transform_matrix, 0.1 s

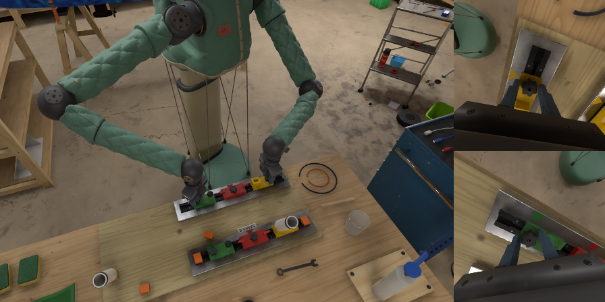R 523 -546 69, 0 0 -100, -32 95 0, 38. L 652 -243 70, 0 0 -100, 95 -30 0, 38. Base. Camera 1075 -866 1124, -48 43 -76, 67 74 -1
right matrix: -0.947 -0.322 -0.001 0.523 -0.322 0.947 0.000 -0.546 0.001 0.000 -1.000 0.069; gripper: 0.038
left matrix: 0.298 0.955 -0.001 0.652 0.955 -0.298 -0.002 -0.243 -0.003 0.000 -1.000 0.070; gripper: 0.038
base: 0.000 0.000 0.000

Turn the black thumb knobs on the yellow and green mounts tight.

right matrix: -0.947 -0.322 -0.002 0.523 -0.322 0.947 0.001 -0.546 0.002 0.002 -1.000 0.069; gripper: 0.000
left matrix: 0.298 0.955 0.007 0.652 0.955 -0.298 -0.001 -0.243 0.001 0.007 -1.000 0.070; gripper: 0.000
